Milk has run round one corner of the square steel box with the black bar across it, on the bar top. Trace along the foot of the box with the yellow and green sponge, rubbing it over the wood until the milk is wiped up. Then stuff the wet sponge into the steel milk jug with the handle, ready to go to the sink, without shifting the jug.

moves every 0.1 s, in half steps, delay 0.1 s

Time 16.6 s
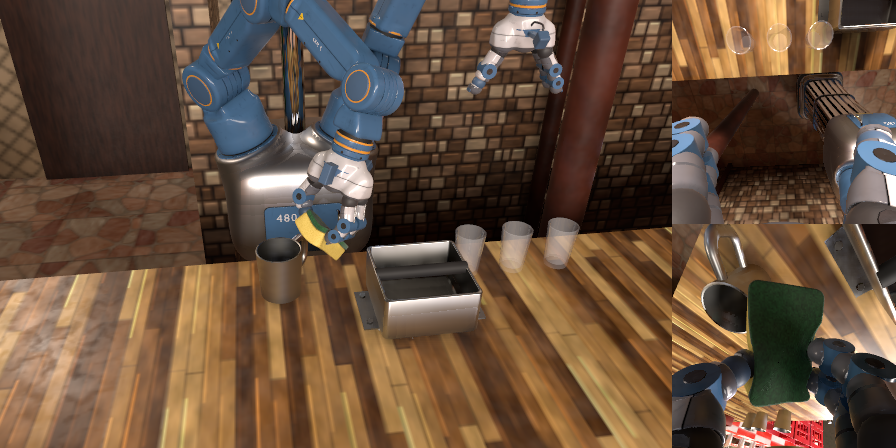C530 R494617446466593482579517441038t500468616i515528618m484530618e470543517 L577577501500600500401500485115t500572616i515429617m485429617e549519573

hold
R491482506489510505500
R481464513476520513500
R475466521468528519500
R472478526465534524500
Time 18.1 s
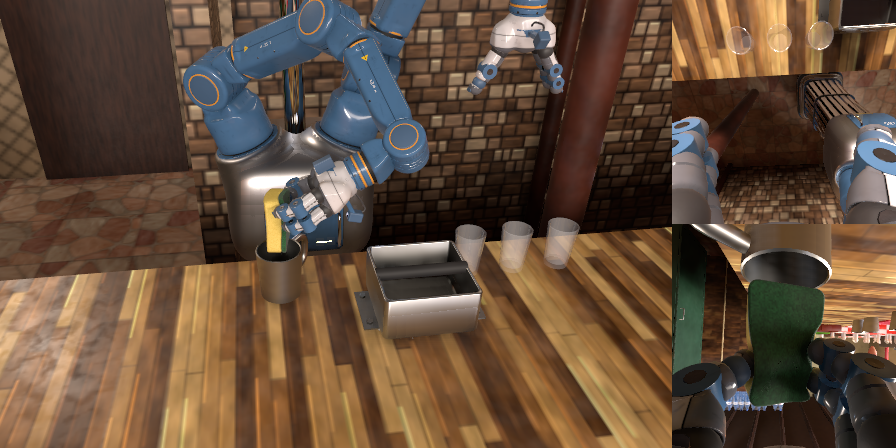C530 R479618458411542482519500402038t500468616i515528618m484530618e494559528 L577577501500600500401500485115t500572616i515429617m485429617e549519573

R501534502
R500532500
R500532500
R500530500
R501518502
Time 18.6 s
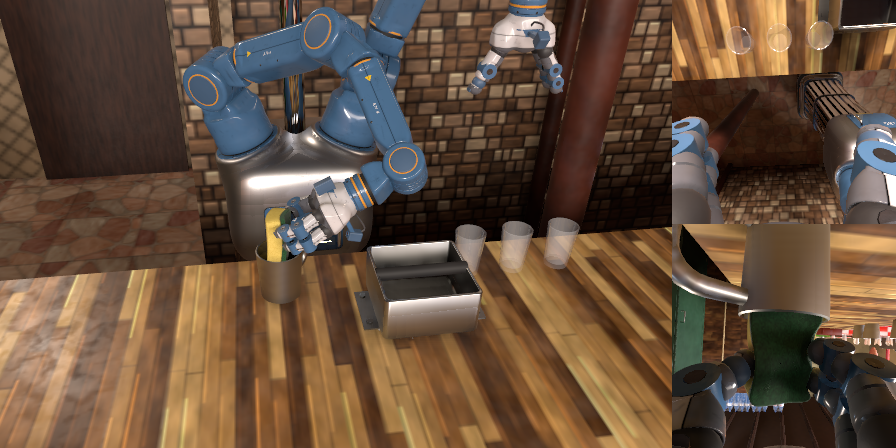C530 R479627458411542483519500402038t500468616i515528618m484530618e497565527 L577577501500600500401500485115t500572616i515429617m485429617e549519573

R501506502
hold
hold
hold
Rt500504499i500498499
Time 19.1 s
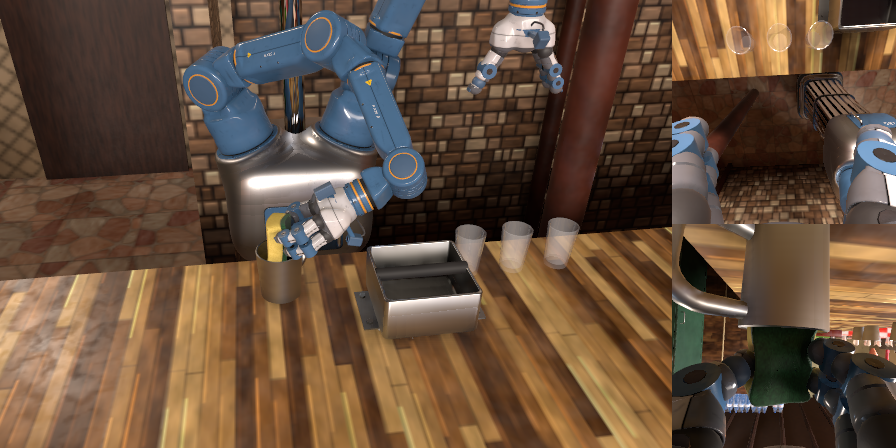C530 R479629458411542483519500402038t500468616i515528618m484530618e497567526 L577577501500600500401500485115t500572616i515429617m485429617e549519573

Rt500498500i500503500m500502500
Rt500489500i500513500m500511500
Rt500483499i500518499m500517499
Rt500485499i500517499m501516499
Rt500488499m501513498
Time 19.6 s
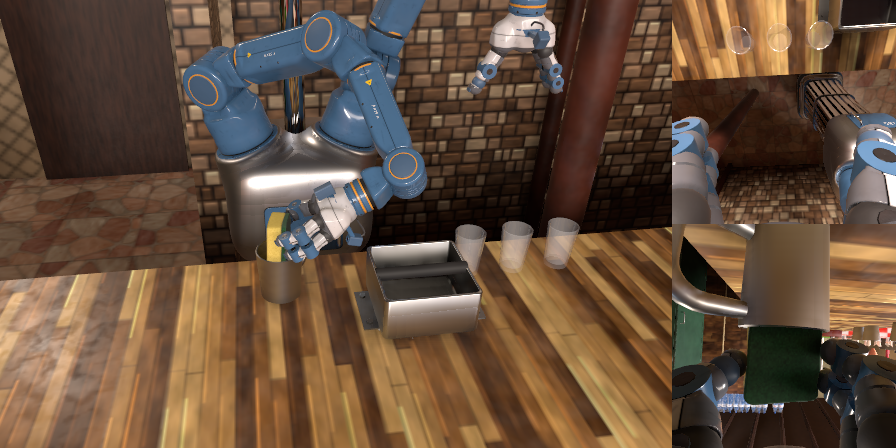C530 R479629458411542483519500402062t500456616i515541618m484541618e497567526 L577577501500600500401500485115t500572616i515429617m485429617e549519573

Rt500495500i500506500m500506499
Rt500499500i500502500m500502500
hold
Rm500499500
hold
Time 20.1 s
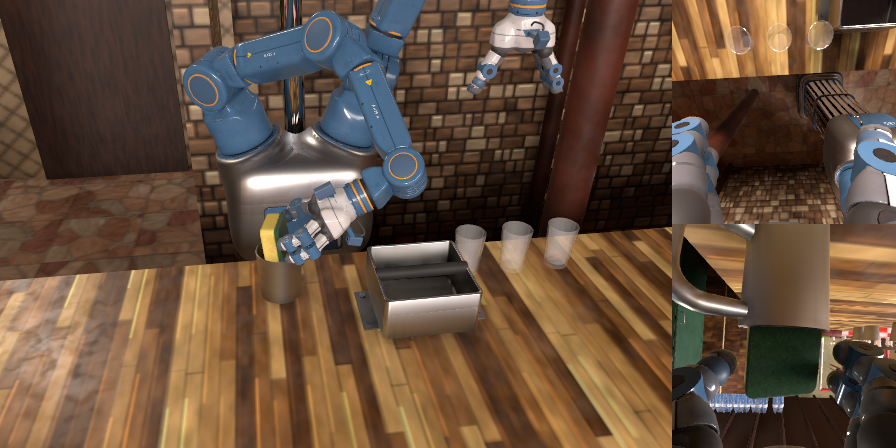C530 R479629458411542483519500402077t500450616i515549618m485549618e497567526 L577577501500600500401500485115t500572616i515429617m485429617e549519573

hold
hold
hold
hold
hold
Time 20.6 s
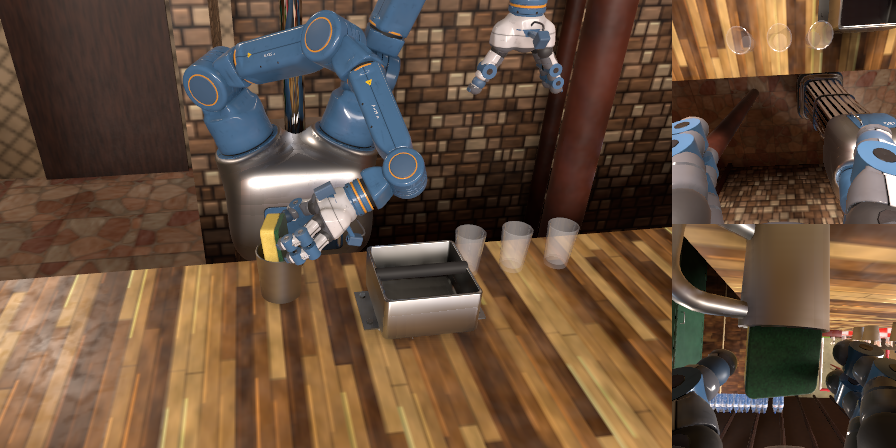C530 R479629458411542483519500402076t500450616i515549618m485548617e497567526 L577577501500600500401500485115t500572616i515429617m485429617e549519573

hold
hold
R498494501
R499468502499500498500
R501440502
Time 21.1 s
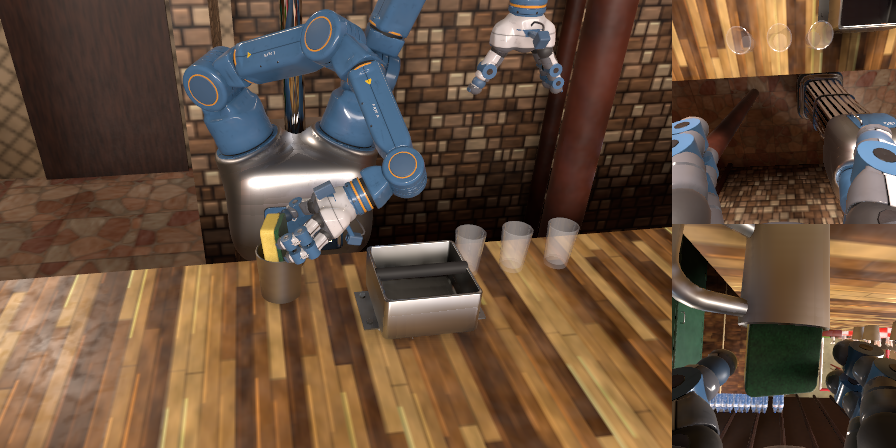C530 R479628458411542483519500402076t500450616i515549618m485548617e497566526 L577577501500600500401500485115t500572616i515429617m485429617e549519573

R499424504501500496500
R495424512501500496500
R482452532501500496500
R472486551
R472510551499500498500
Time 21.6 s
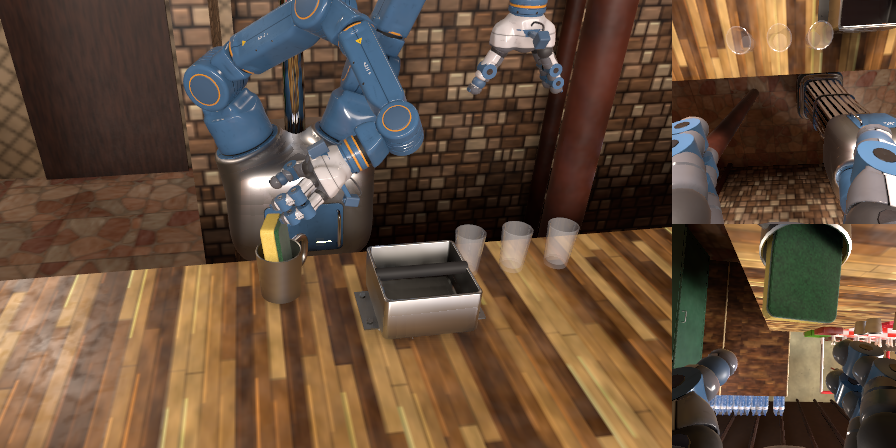C530 R476612462413546483519500402076t500450616i515549618m485548617e493553532 L577577501500600500401500485115t500572616i515429617m485429617e549519573

R478524541
R489534522501502498500
R498542507
R500546500500500500500
R500546500
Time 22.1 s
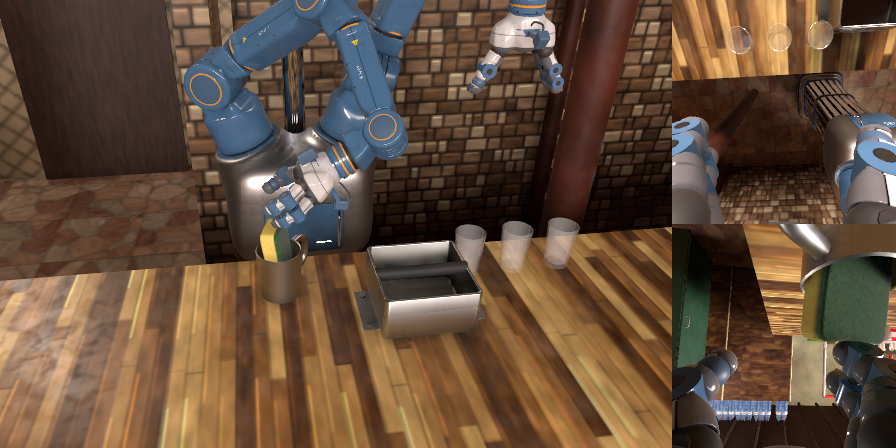C530 R473620470413547483519500402076t500450616i515549618m485548617e493550537 L577577501500600500401500485115t500572616i515429617m485429617e549519573

R499544502i501500500
R499540502
R498526501i502499500
Ri503499500
hold
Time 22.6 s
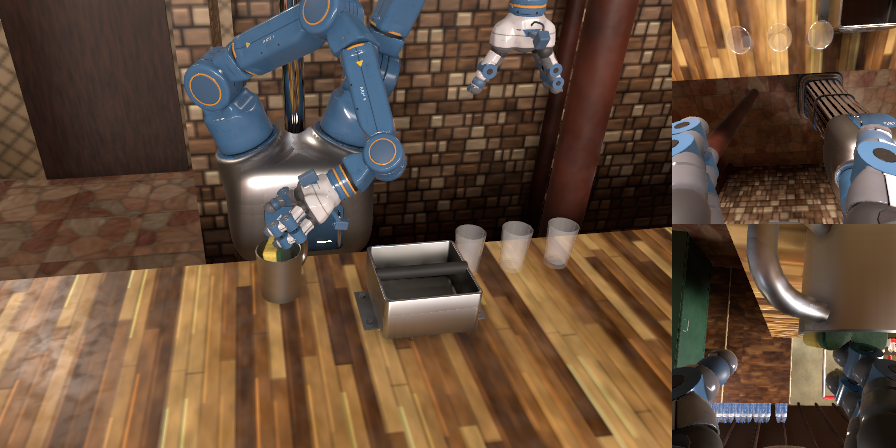C530 R473630470413547483519499402076t500450616i514549617m485548617e496556535 L578577501500600500401500485115t500572616i515429617m485429617e549519573

hold
R500470500i503499500
R502440499i503499500
R514422492
R529418486i499500500
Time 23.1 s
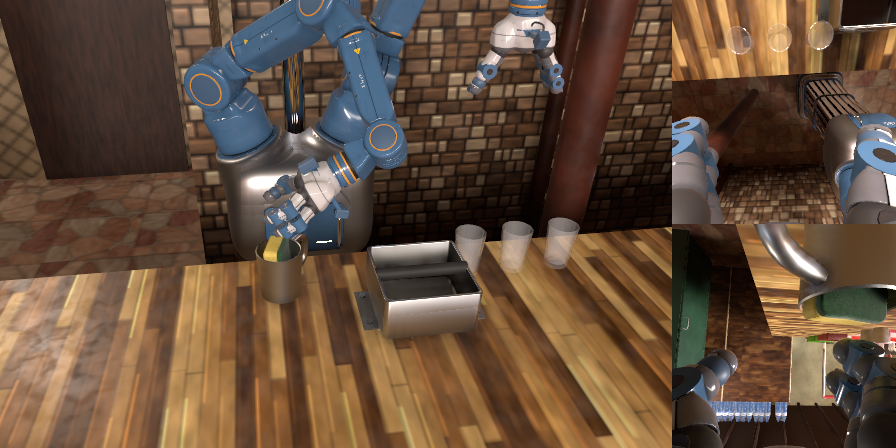C530 R473621469413547483519500402076t500450616i517548617m485548617e494552536 L577577501500600500401500485115t500572616i515429617m485429617e549519573

R553424473
R569436465
R563452466
R549466474
R525482487
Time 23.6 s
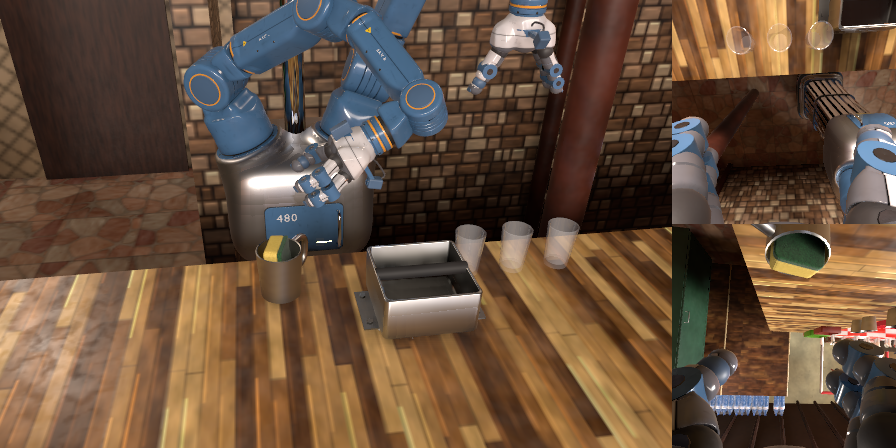C530 R488604462413547483519500402076t500450616i515548617m485548617e493553532 L578577501500600500401500485115t500572616i515429617m485429617e549519573

R508494498
hold
hold
hold
hold
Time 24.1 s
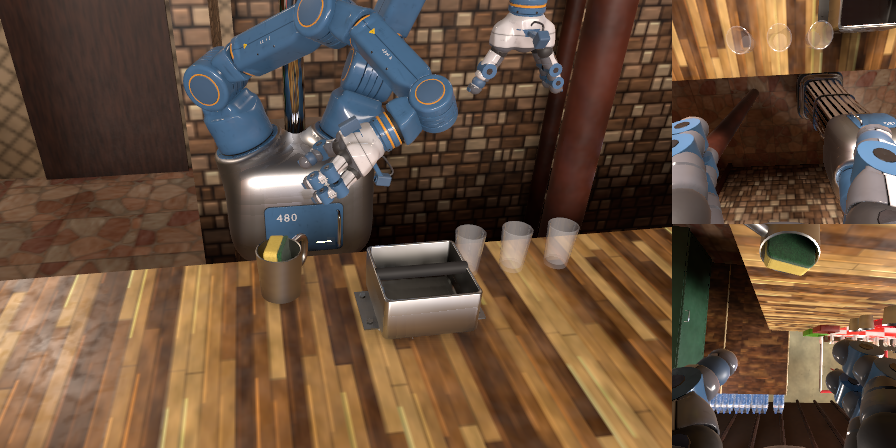C530 R490603461413547483519500402076t500450616i515548617m485548617e494556531 L577577501500600500401500485115t500572616i515429617m485429617e549519573

hold
R498500499
hold
hold
hold
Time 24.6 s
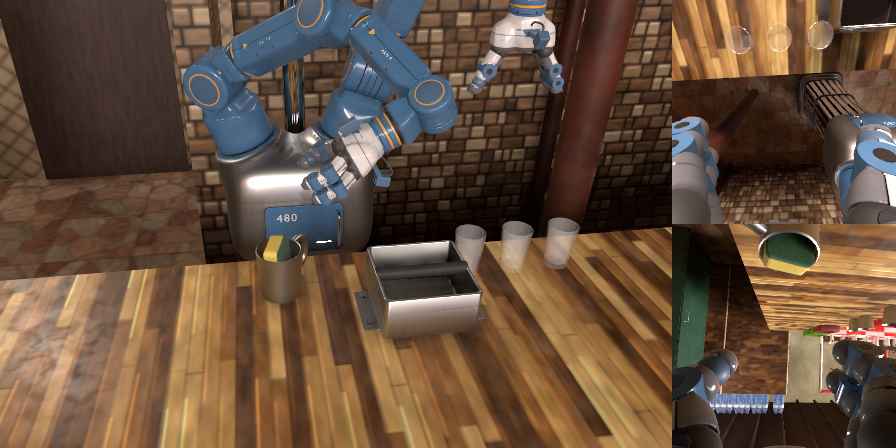C530 R490603460413547483519500402076t500450616i515548617m485548617e494556530 L577577501500600500401500485115t500572616i515429617m485429617e549519573

hold
hold
hold
hold
hold
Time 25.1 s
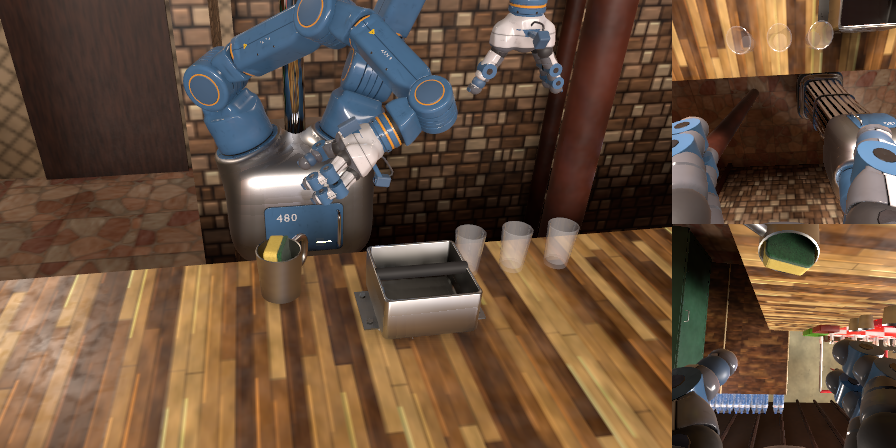C530 R490603460413547483519500402076t500450616i515548617m485548617e494556530 L577577501500600500401500485115t500572616i515429617m485429617e549519573

hold
hold
hold
hold
hold
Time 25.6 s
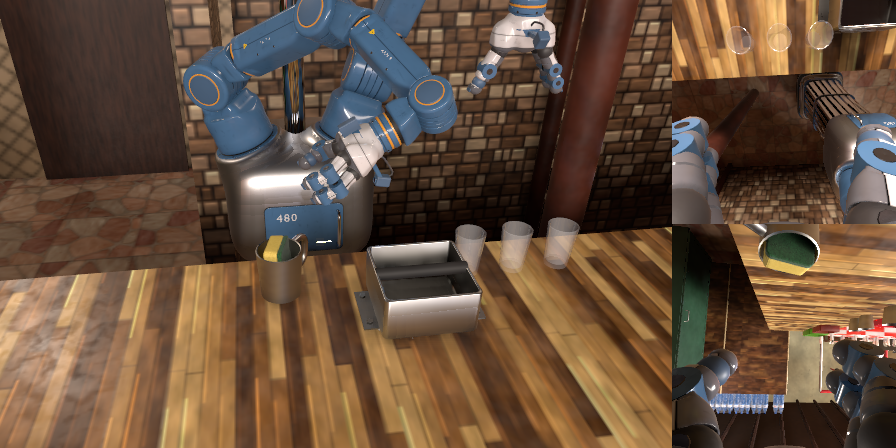C530 R490603460413547483519500402076t500450616i515548617m485548617e494556530 L577577501500600500401500485115t500572616i515429617m485429617e549519573

hold
hold
hold
hold
hold
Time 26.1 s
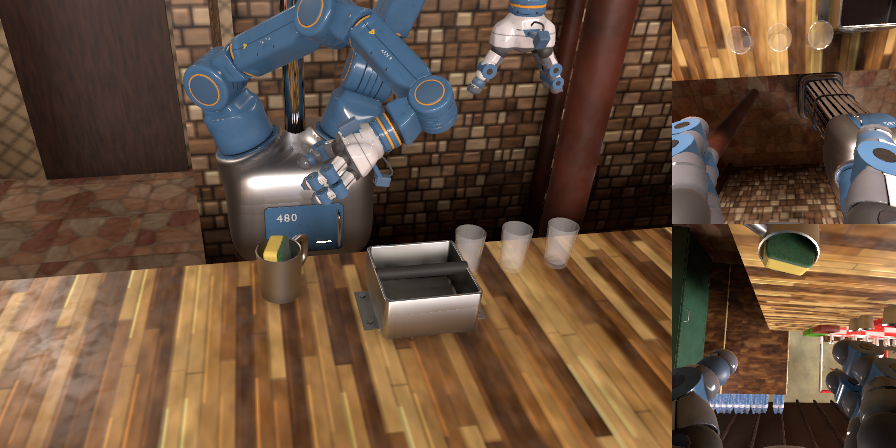C530 R490603460413547483519500402076t500450616i515548617m485548617e494556530 L577577501500600500401500485115t500572616i515429617m485429617e549519573

done
